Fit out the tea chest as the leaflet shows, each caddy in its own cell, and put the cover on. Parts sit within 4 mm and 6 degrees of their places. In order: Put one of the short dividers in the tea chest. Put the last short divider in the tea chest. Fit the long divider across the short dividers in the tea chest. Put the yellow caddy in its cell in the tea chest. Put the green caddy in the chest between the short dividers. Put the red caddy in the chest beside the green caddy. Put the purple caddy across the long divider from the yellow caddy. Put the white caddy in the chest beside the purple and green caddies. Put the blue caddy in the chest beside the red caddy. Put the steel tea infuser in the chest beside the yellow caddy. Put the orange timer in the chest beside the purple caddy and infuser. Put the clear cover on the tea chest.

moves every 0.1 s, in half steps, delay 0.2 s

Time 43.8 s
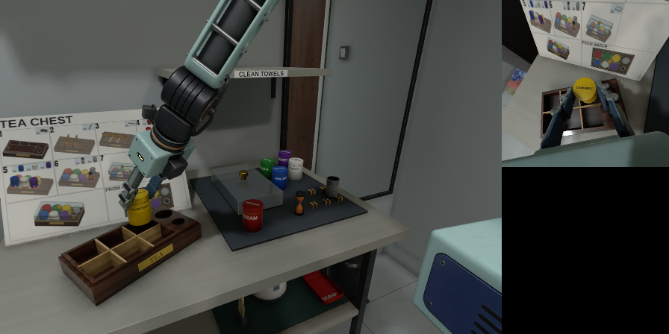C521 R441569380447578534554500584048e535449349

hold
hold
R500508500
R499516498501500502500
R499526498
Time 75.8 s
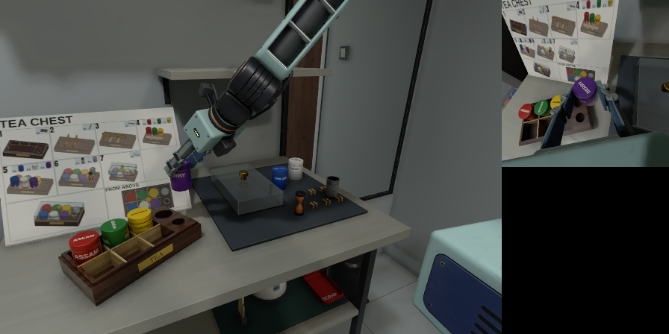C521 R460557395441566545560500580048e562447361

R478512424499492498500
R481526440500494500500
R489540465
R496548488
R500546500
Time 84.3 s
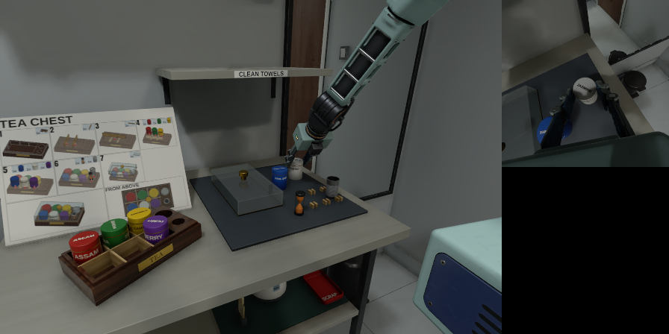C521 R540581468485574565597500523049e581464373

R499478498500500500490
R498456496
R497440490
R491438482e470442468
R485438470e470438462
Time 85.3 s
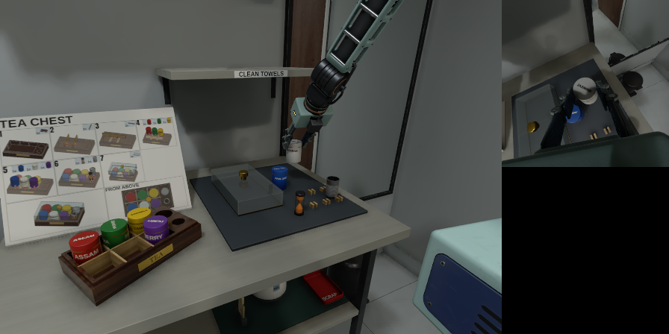C521 R534560456486574565598499522048e575441360

R456492408498502501500
R454498404
R451502406500502500500
R445500407
R441500413499502498500
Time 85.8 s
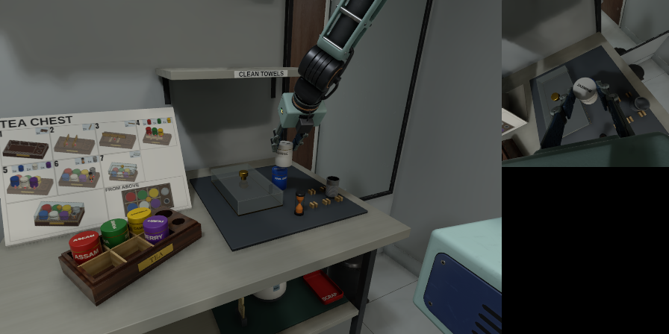C521 R523557431486574566598500520048e571434352

R436500416
R431498420498502501500
R425498421498502501500
R421498428500502500500
R417498432
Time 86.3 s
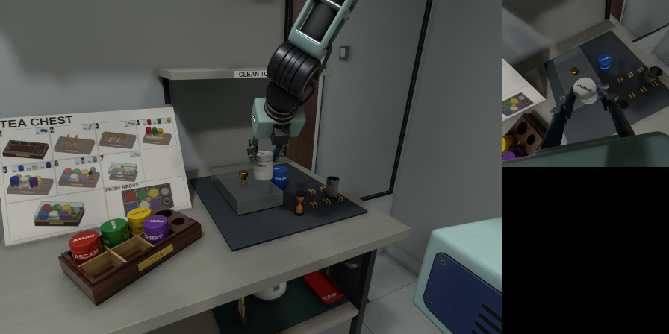C521 R507557410487574566598500519048e562432348

R415496433500502500500
R415496433
R414498436
R414496436500500500500
R417496437500502500500
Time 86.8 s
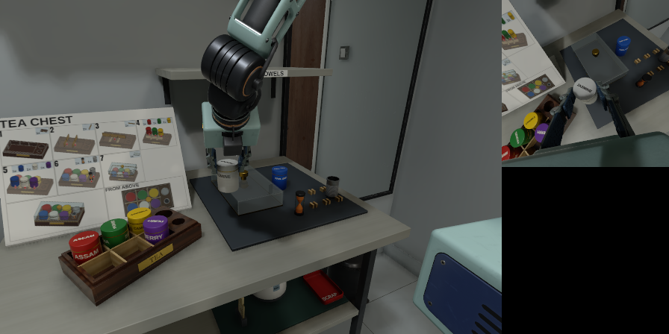C521 R483556389489574566599500517048e543436343

R415496433
R416498435
R417498437501500502500
R420498439501502502500
R422502438
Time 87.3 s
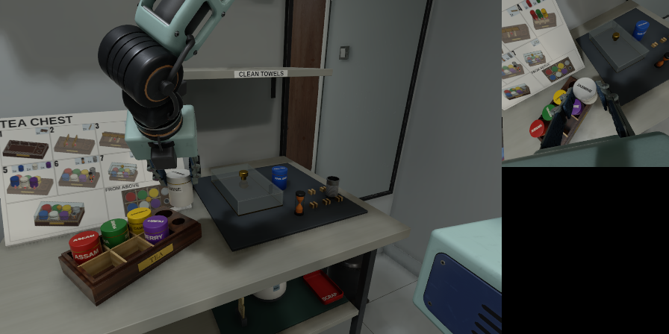C521 R462556373490574566599499515048e530442338

R436514449
R449526461
R472538480
R490546494
R500546500
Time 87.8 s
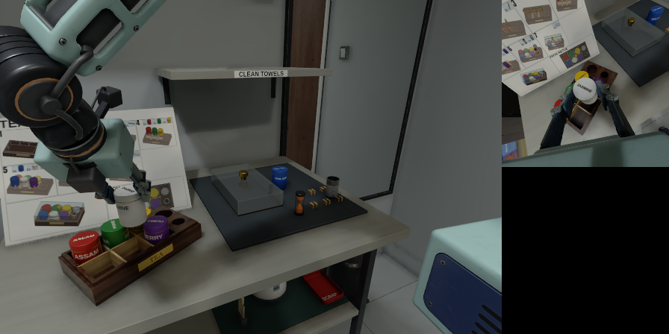C521 R443558359491574566599500514048e516452331

R500538500
R502526499
R500514500
R500506500
R500502500500502500500
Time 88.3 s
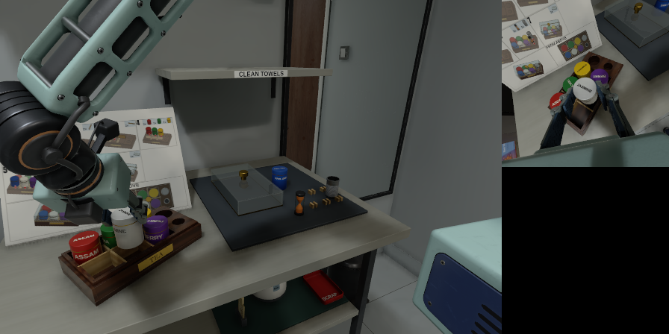C521 R442569358490574566599500514048e511459331

hold
hold
hold
R500508500
R502516499
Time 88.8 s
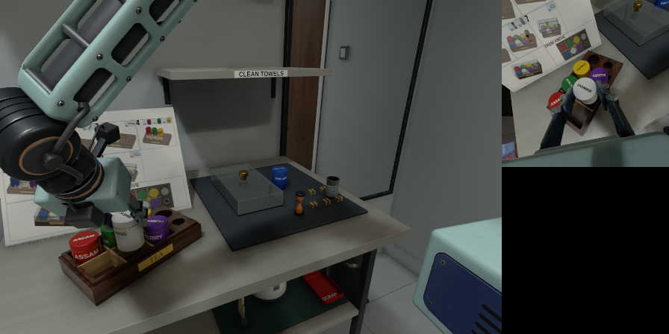C521 R442570358491574566599500514048e511460331

R500526500e495520507
R500530500
R500536500
R500534500
R502528499
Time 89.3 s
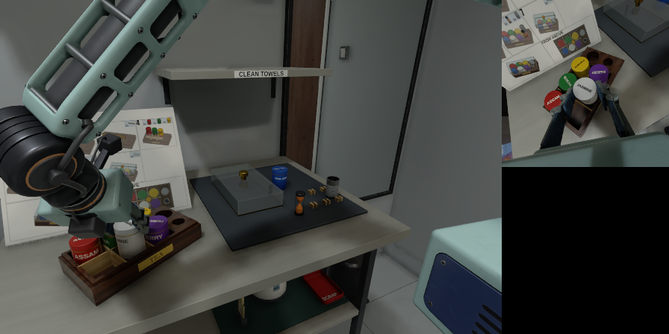C521 R442576358491574566599500513048e509465332

R500516500
hold
hold
R500504500500500500514
hold
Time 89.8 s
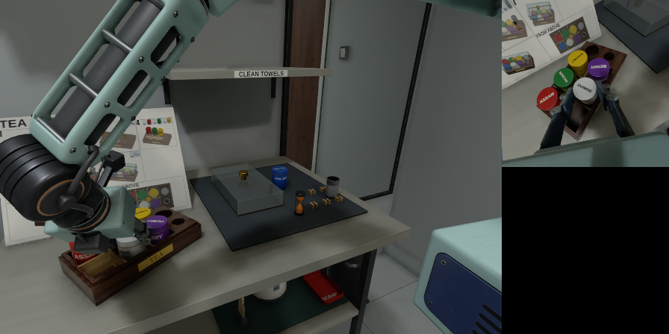C521 R442581358491574567599500514048e508468332

hold
hold
R501494497
R502478490
R504458485
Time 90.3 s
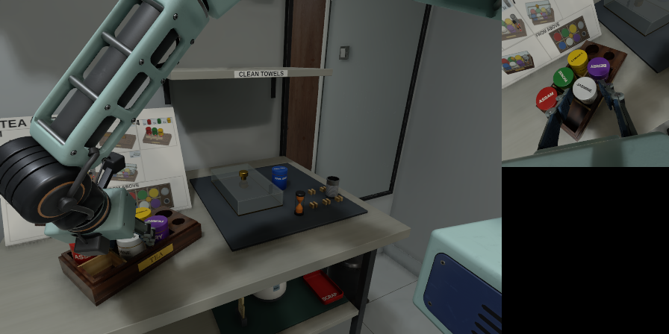C521 R442581358491574567599500514062e507468332

R508446485
R515446495
R537462524500498500500
R556482555500496500504
R568494573497494499500
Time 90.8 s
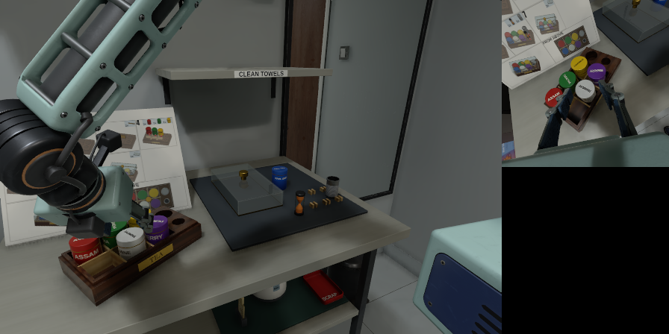C521 R445569356490574567599500514062e513457332

R572498578497494499500
R576500580500496500500
R577502582500496500500
R574502581499496498500
R575500583499496498500
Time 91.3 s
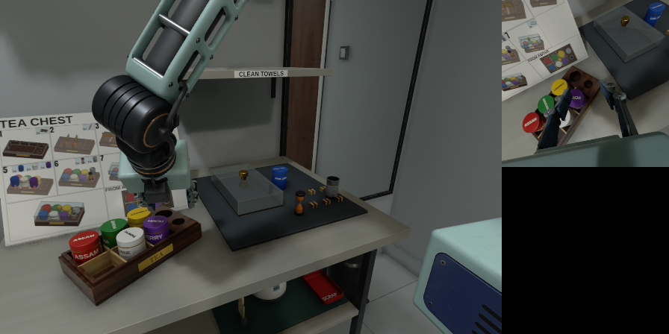C521 R462568374487574566598501519066e525449341

R573500580500494500500e564482533
R573500580500494500500e564486533
R574500581500496500500
R574498581500496500500
R577500582499494498500
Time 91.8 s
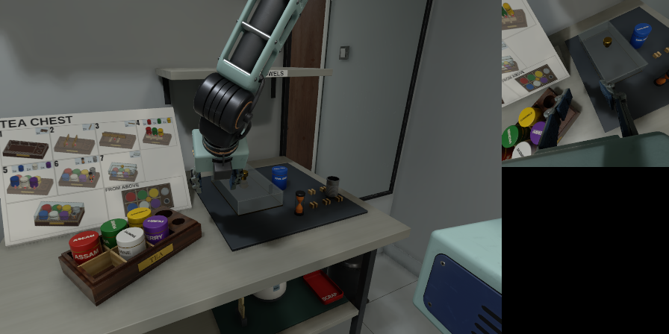C521 R482568396484575565597500524066e542443349

R574500581499494498500
R574500581500496500500
R573500580500496500500
R574500581500494500500
R571500579500494500500
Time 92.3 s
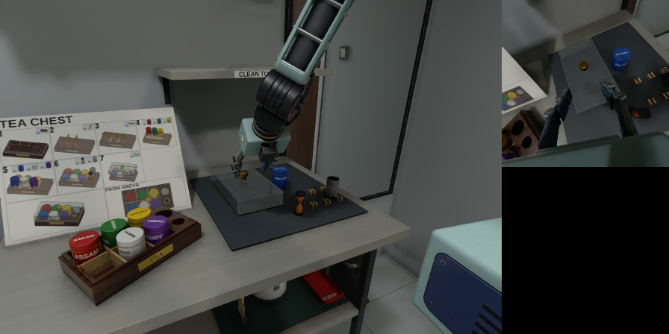C521 R505568420481575563596500529066e562441357

R569500575500496500500
R561500568500496500500
R547502553
R530506534500498500500
R514508520
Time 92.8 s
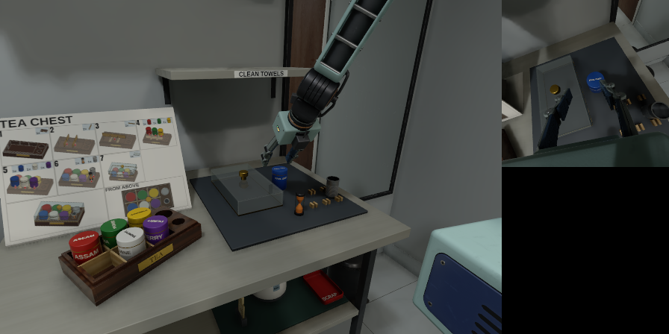C521 R523568440478575562594500533066e575444362

R502510508
hold
hold
hold
R500500500
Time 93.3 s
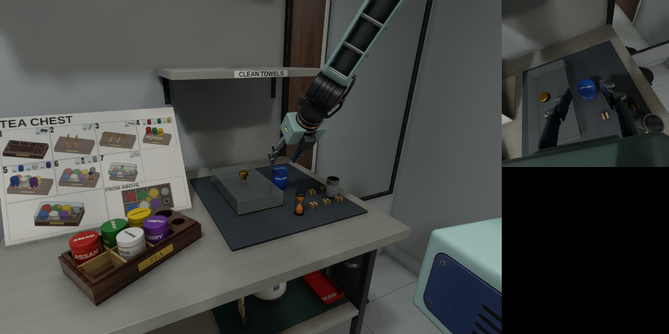C521 R526570444478575562594500534066e576446363

hold
hold
R498516505
R496532511
R496542513
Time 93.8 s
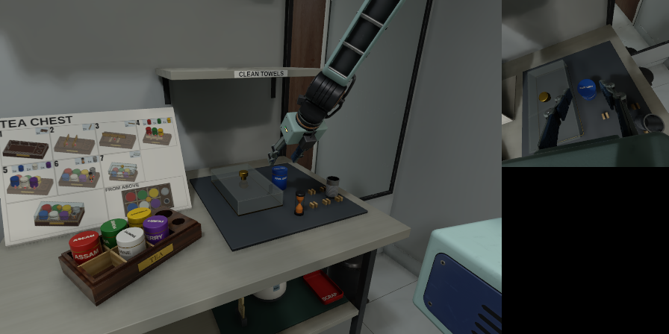C521 R526570444478575562594499534066e576447364

R496540513
R496532511
R497522508
R496516506
R497510504
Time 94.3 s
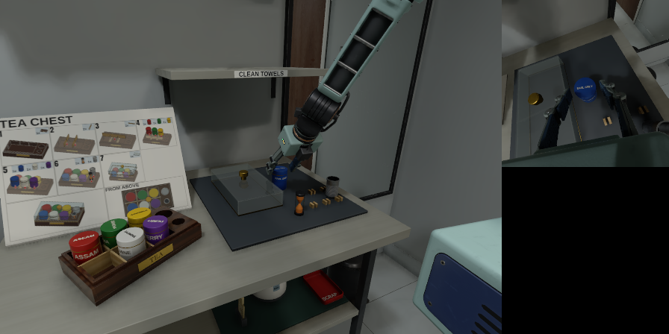C521 R525580447478575562594499534066e576456369

hold
R500502500
R500500500501500502475
R500500500
hold
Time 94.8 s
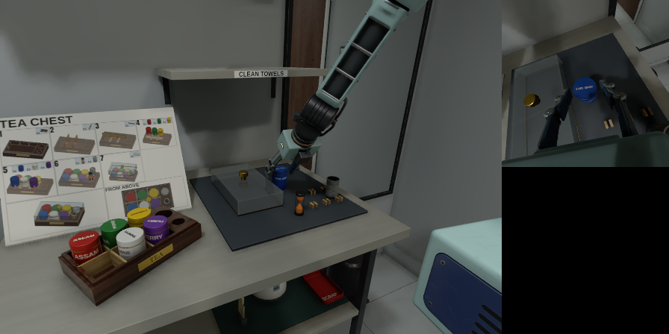C521 R524582448478575562594499534066e576457370

hold
hold
hold
hold
R500500500499500498490
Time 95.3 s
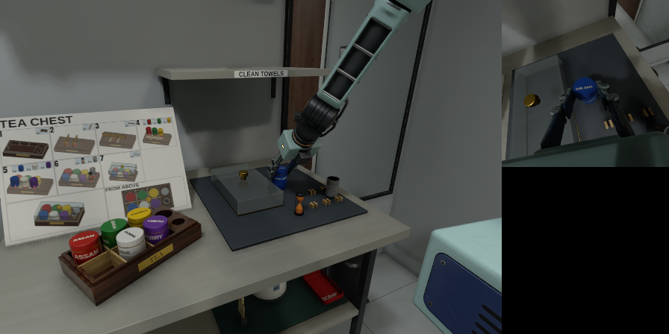C521 R524582448478575562594500534049e577458370

hold
hold
hold
hold
hold
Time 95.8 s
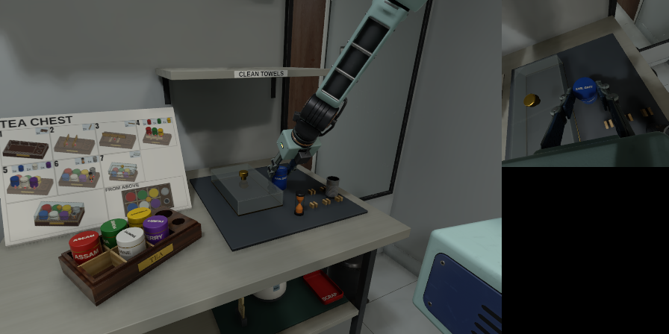C521 R524582448478575562594499534048e576457370

R500480500
R500458500
R500442500
R500440500
R500442500e484452468
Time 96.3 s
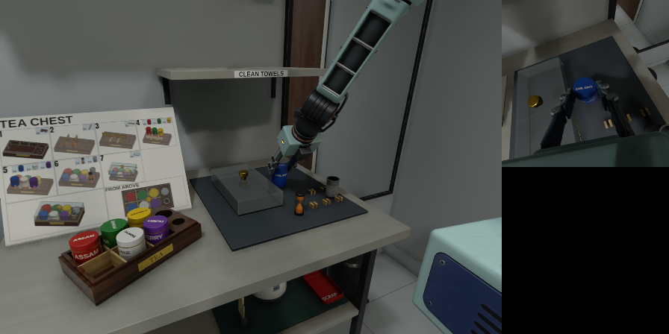C521 R524576448478575562594500534048e575451366

R498442501e480454465
R496442496e479456462
R487444488e473456460
R470456466500502500500e463460458
R452472444500504500500e454466458
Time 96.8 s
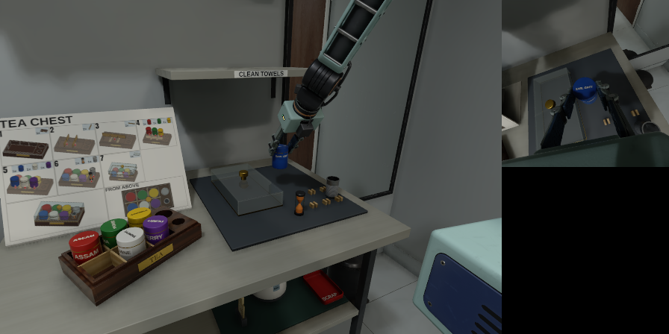C521 R524560447478575562594500534048e570439357

R437486428500506500500e449474461
R433494424e446480464
R428500420500504500500e447486466
R425500417500504500500
R427500416500506500500
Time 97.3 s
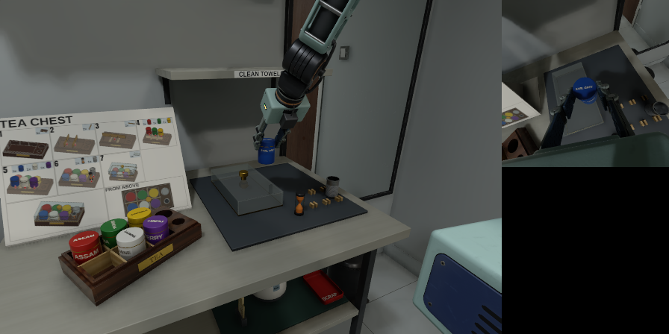C521 R509555430479575563595500531048e557432347

R428500420
R428500420500504500500
R428500420499506498500
R426500419
R427500420500504500500
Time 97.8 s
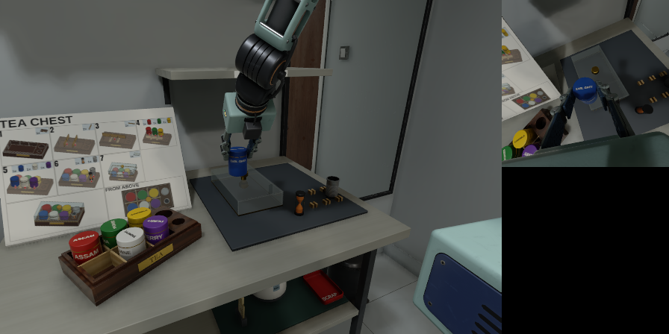C521 R489555408483575564597500526048e544431338

R428500420501504502500
R428500418500504500500
R426500419500504500500
R426500419500504500500
R428500418500504500500
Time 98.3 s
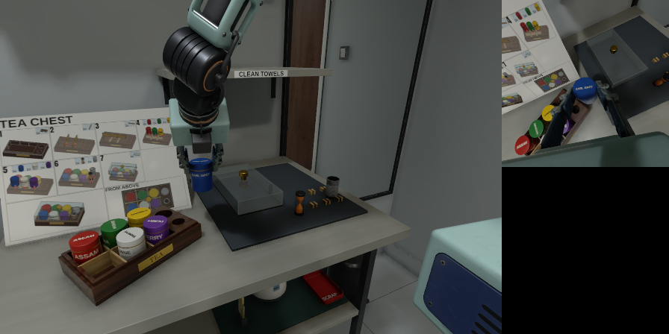C521 R469555386486575564598500522048e532435331

R428500420500504500500
R428500418499504503500
R426500419501504502500
R429500421501504502500
R434506426500504500500
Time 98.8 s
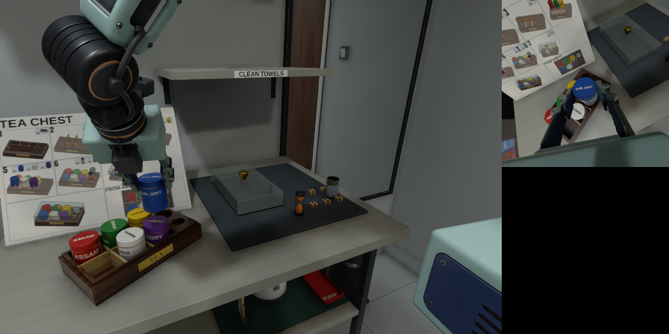C521 R451555365488575565598500518048e521441325

R445514438
R455524451501502502500
R475538472
R492548493
R499546503
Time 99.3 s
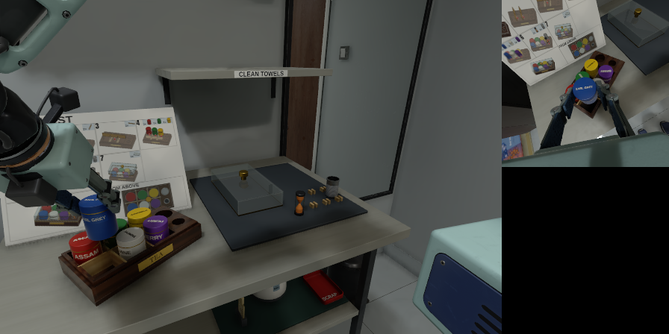C521 R434558347491575565599500514048e508452316

R501538502
R502528499
R500516500
R500506500
hold
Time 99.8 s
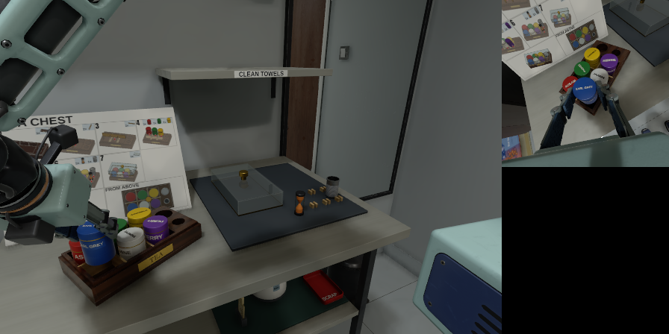C521 R433569346490575566599500514048e504459315

hold
hold
hold
R502506499
R501514497
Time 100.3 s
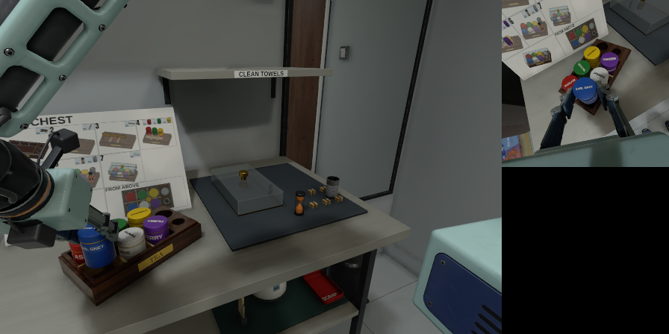C521 R433570346490575565599500514048e504459315

R499518498
R500520500
R500526500
R500530500
R500530500
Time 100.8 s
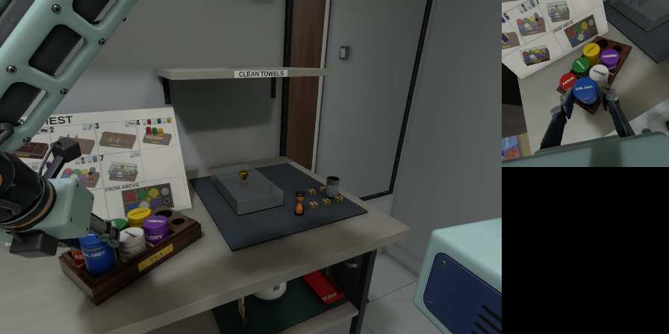C521 R433574346491575565599500514048e502463315

R500526500
R500520500
R500512500
R500504500
hold
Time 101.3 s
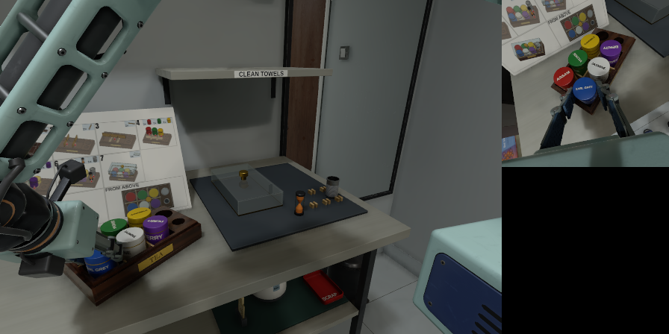C521 R433581346490575565599500514048e500467315

hold
R500504500500500500514
hold
hold
hold
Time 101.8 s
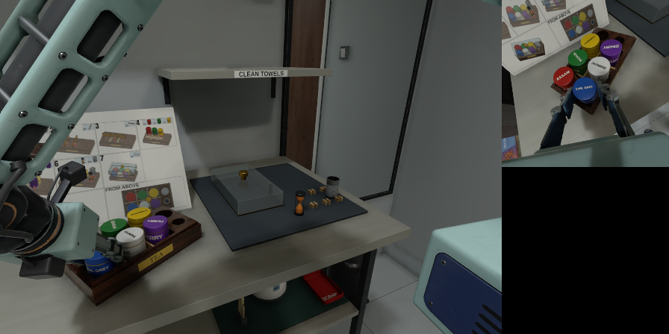C521 R433581346490575566599501514048e500467315

hold
hold
R500488496
R503468487
R506452486
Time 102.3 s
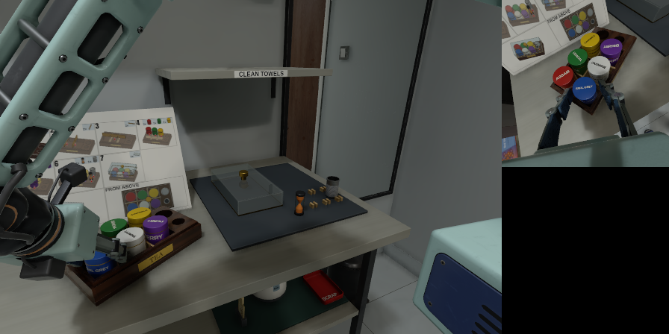C521 R433582346490575566599501514062e500467315

R512446487
R530456503499502498500
R555472526
R576488549497504499500
R585496558
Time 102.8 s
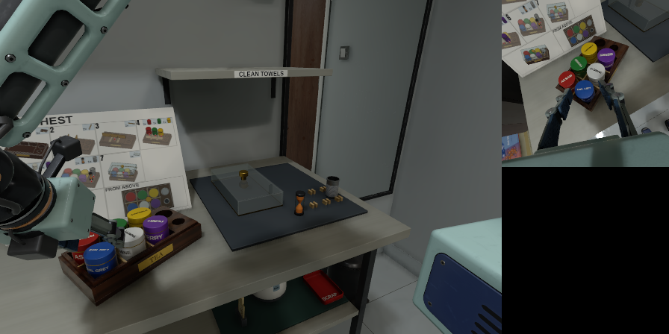C521 R438570344491575565599500514062e506455316

R588500559497504499500
R589500561497506499500
R589500561
R588500559497504499500
R588500559497504499500
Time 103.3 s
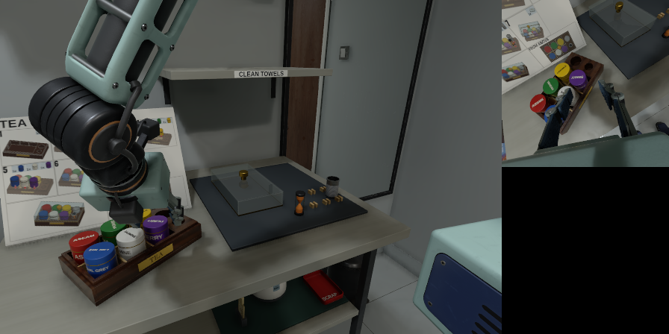C521 R461569360492576564599501511062e518443324

R588500559497504499500
R588500559499504498500
R589500563499506498500
R586500560497506499500
R590500560497504499500
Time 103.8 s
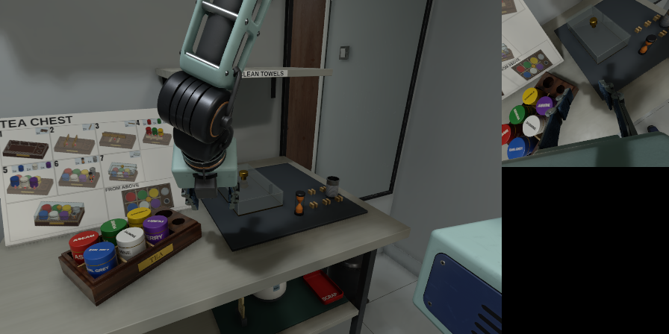C521 R483569375494577563600501508062e528437330

R588500559497504499500
R588500559497504499500
R589500561497504499500
R590500560
R590500560498504501500
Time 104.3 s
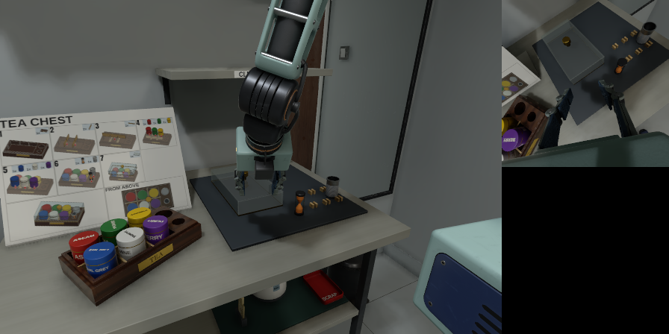C521 R507569391497579561600501504062e540432337

R589500561498504501500
R589500561497504499500
R586500560499504498500
R586500560499504498500
R588500559497504499500
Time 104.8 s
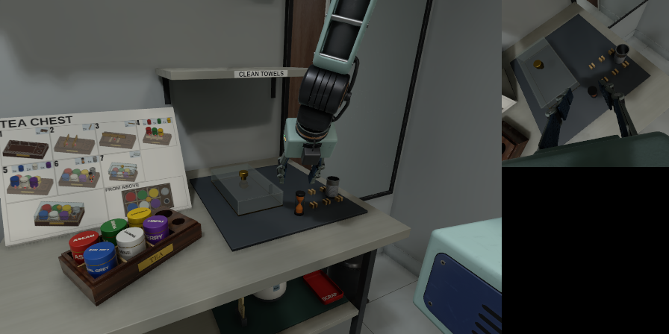C521 R532569407499580559600501501062e555431344

R585500558498504501500
R575500552498504501500
R564502542e550510520
R544504530e539510516
R525506519500502500500e521510512
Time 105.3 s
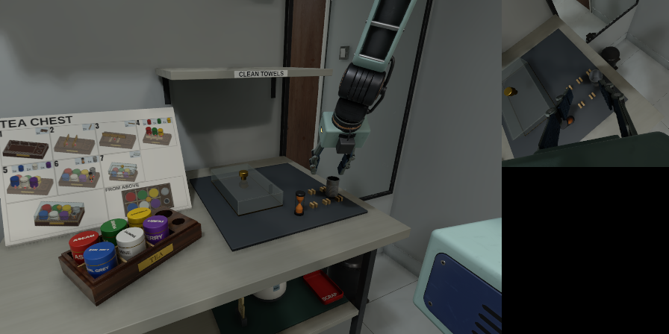C521 R555569423501582558600500497062e569432350

R507510510
R500508504
hold
hold
hold
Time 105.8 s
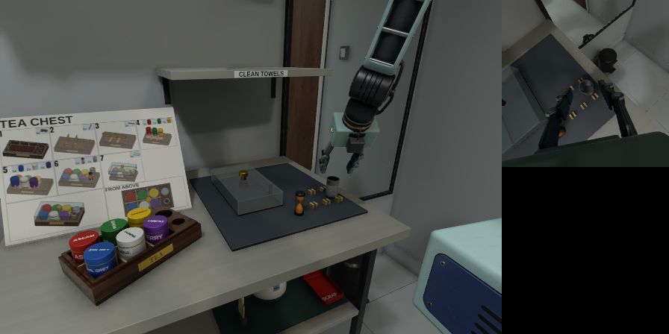C521 R561571428502582557600500496062e575434353

hold
hold
R499520507
R501540515
R502544517
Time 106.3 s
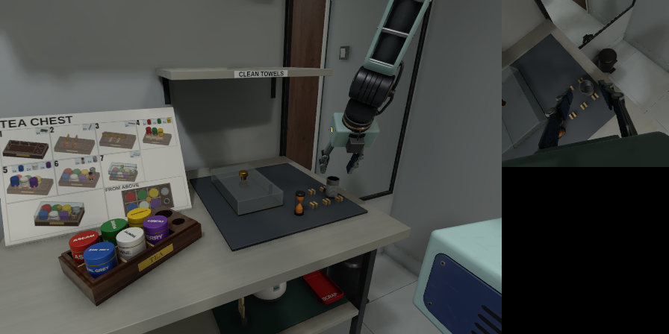C521 R561571428502582558600500496062e575434353

R500536513
R499524507
R500516504
hold
R500502500
